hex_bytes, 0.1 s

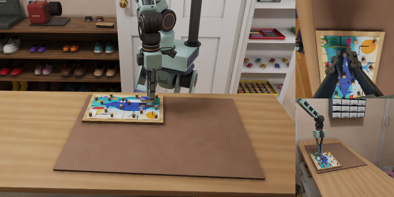R 12 536 888, 1 100 -1, 24 -1 -97, 10. Base. Camera 618, 0 54 84, 100 0 0

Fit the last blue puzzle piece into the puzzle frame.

7EB7F785180D8037E9FFF800800800
